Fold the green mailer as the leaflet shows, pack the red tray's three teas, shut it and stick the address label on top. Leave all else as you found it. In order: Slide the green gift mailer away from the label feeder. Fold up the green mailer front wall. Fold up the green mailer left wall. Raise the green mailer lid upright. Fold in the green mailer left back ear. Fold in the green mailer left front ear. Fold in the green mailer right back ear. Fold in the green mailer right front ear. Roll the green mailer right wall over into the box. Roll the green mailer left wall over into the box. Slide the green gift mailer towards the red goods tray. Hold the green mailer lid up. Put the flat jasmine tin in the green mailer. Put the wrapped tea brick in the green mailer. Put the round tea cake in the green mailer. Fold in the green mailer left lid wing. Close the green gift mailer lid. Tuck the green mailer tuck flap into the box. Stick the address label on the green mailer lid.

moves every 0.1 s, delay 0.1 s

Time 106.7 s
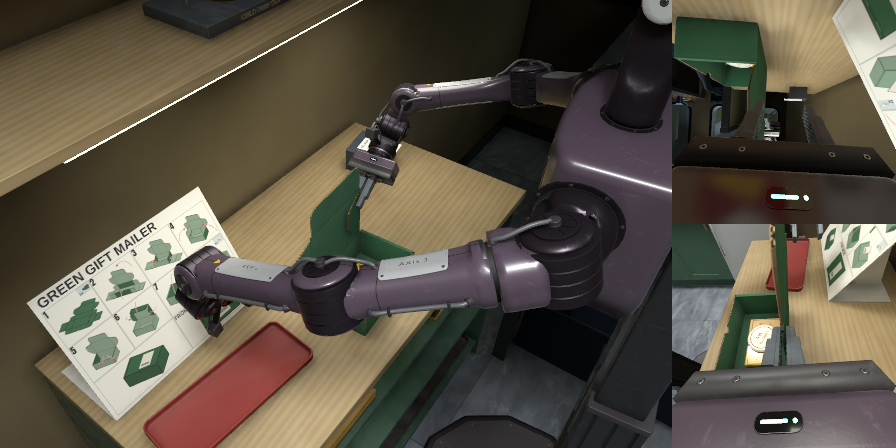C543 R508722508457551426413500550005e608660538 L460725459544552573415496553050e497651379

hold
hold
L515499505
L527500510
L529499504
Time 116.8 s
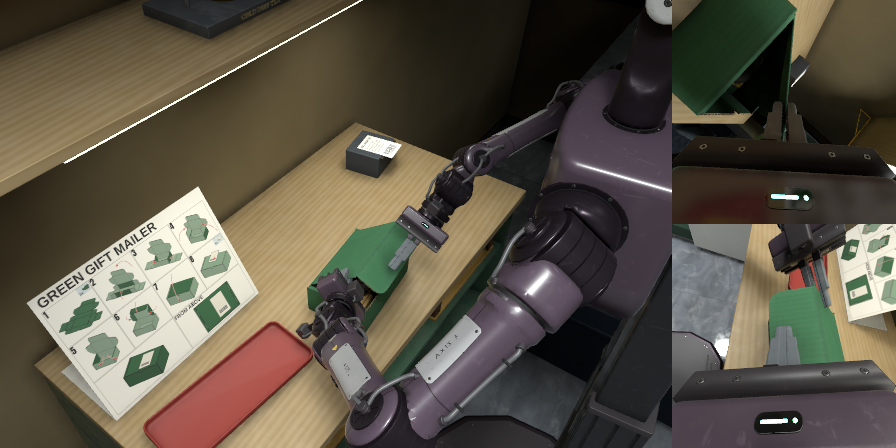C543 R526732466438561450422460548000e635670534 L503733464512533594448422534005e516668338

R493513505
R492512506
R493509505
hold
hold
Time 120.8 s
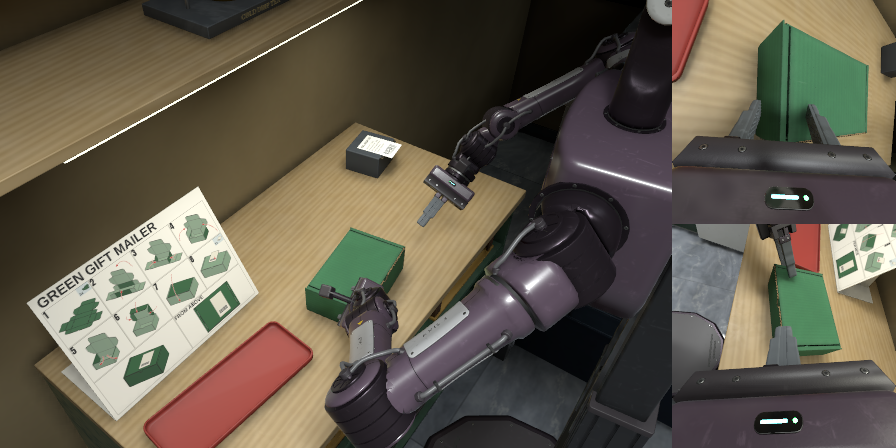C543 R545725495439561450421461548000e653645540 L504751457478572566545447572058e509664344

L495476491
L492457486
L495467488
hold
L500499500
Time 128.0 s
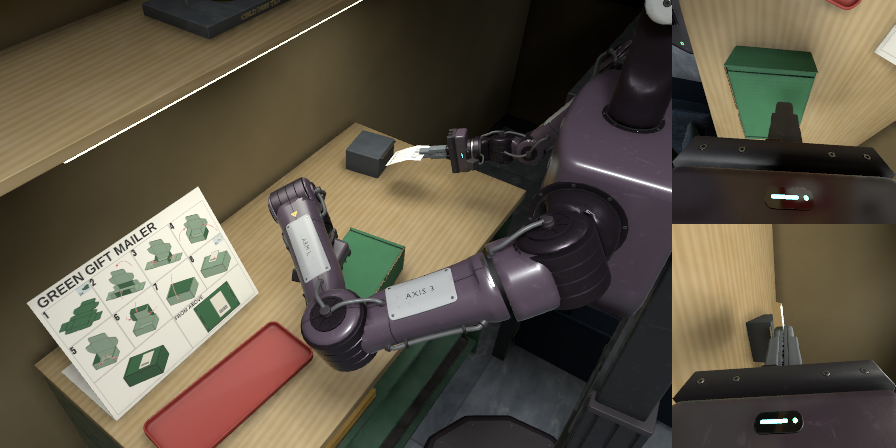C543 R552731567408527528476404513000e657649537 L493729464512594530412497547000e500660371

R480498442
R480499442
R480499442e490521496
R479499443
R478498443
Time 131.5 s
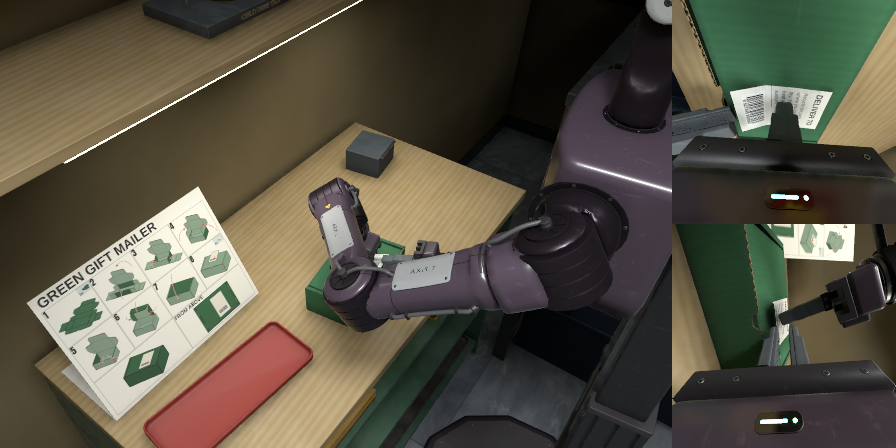C543 R529741480408522531480403511012e639694506 L511747488513594531412497547000e508668394

R528485506 L501501499500500500540
R528484519500500500500e518480525 L501499499500500500540
R529484529 L501488499500500500540
R529484535 L500475497500500500540
R529484536 L496470489500500500540
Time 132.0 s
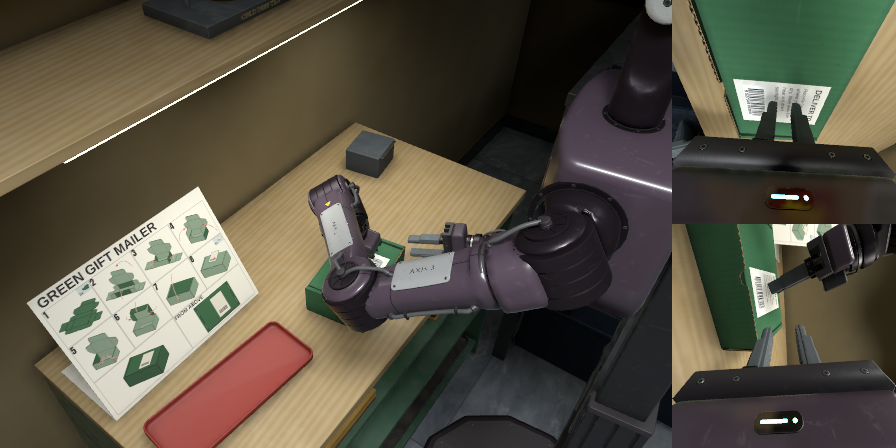C543 R544732494408523531480403511040e650682519 L510741487513594530412497547039e506666393

R526484532 L492473477500500500540
R515490518 L486478462500500500540
R504497504 L482483451500500500535
R500499499 L480485447e491486453
L480485448e491477453
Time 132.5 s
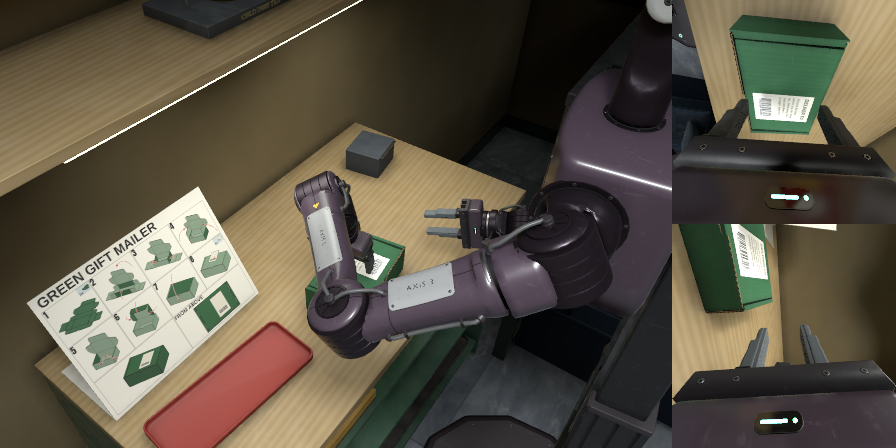C543 R550729501407522531480403511040e655673525 L501730464512594531412496547096e501661372

L481485449
L483486453
L491491470500501499500
hold
L500500500
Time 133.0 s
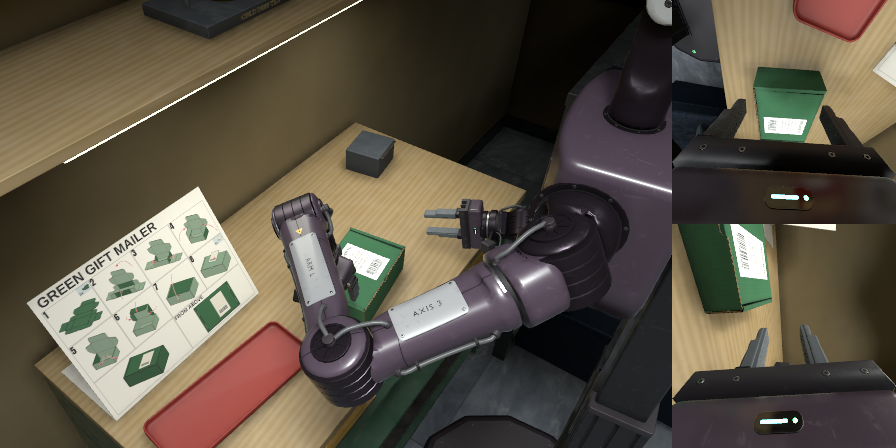C543 R550729501407522531480403511040e655673525 L495725448513594531412497548096e501654355

hold
hold
hold
hold
R502500499 L502499499
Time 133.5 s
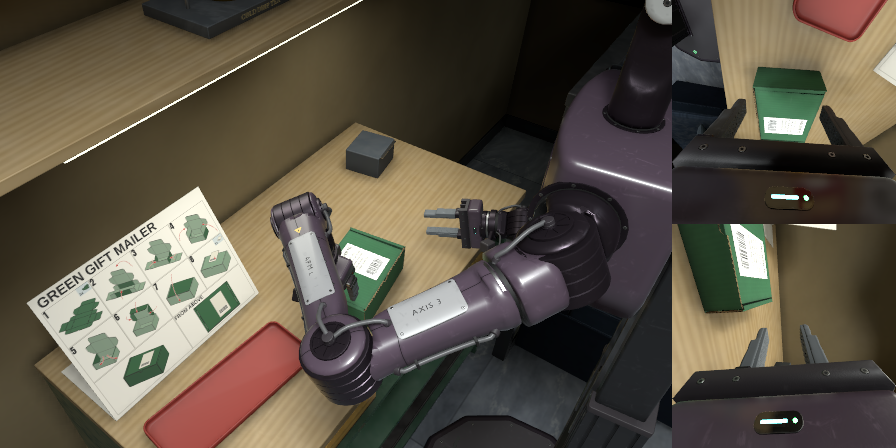C543 R550729501407522531480403511040e655673525 L495725448513594530412497548096e501654355

hold
hold
hold
hold
hold
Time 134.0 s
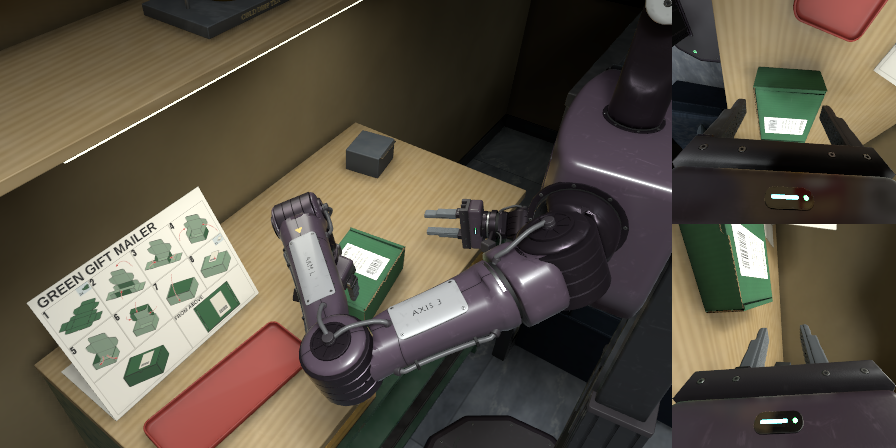C543 R550729502407522531480403511040e655673525 L495725448513594530412497548096e501654355

R501499499
hold
hold
hold
hold
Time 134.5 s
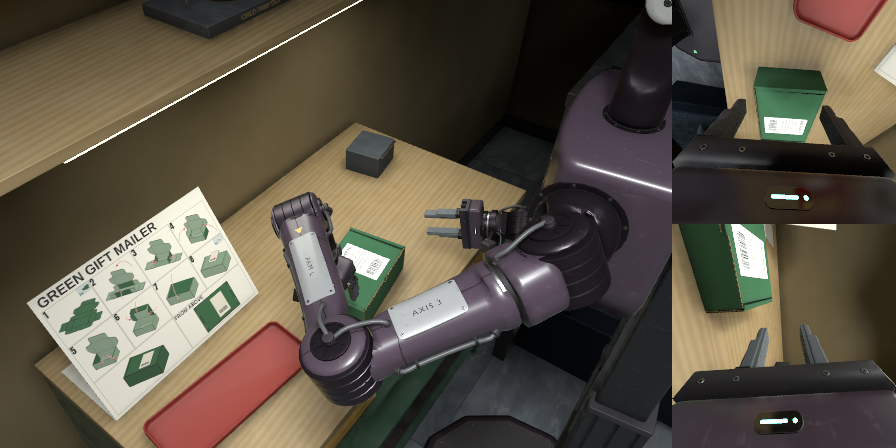C543 R550729502407522531480403511040e655673525 L495725448513594530412497548096e501654355

done
